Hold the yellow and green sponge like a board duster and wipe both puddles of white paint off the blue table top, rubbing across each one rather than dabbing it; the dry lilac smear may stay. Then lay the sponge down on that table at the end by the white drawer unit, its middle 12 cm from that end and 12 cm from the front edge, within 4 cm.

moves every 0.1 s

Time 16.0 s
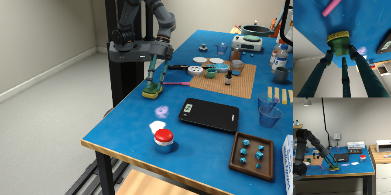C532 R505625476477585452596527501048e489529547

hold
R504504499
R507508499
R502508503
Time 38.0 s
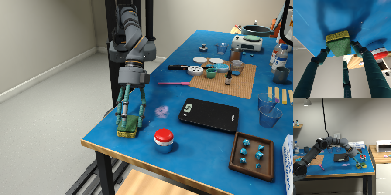C532 R481627411489581442593529524083e478554510

hold
R500499500
R500498500500500500503
R500494501
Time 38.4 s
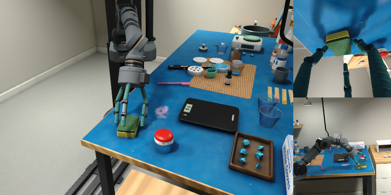C532 R481626411489581442593529524099e478554510

R501487503500500500509
R502476507
R503468512500500500515
R503462517
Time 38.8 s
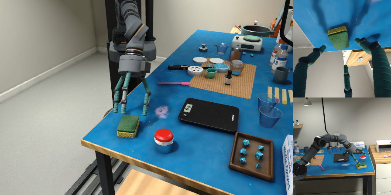C532 R482615415489581442593529524115e478549514

R503460521501500500514
R504462522
R504466521500500500507
R503475516
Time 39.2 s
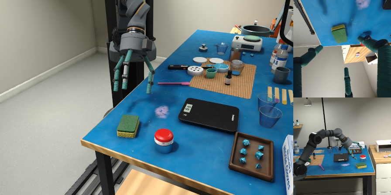C532 R484599424490581442593529524128e478539523

R502485510
R501494504
hold
hold
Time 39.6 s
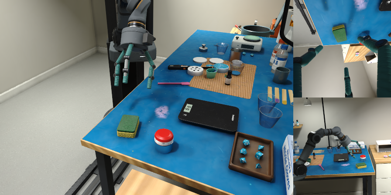C532 R484596426489581442593529524128e478537526

hold
hold
hold
hold
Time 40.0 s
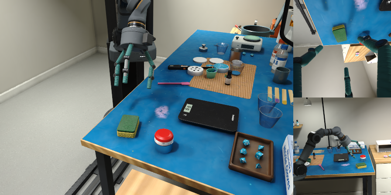C532 R484597426489581442593529524128e478537526

hold
hold
hold
hold
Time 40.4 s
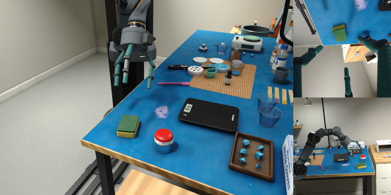C532 R484597426489581442593529524128e478537526

hold
hold
hold
hold
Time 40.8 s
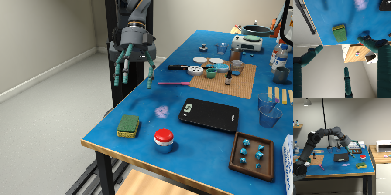C532 R484597426489581442593529524128e478537526

done
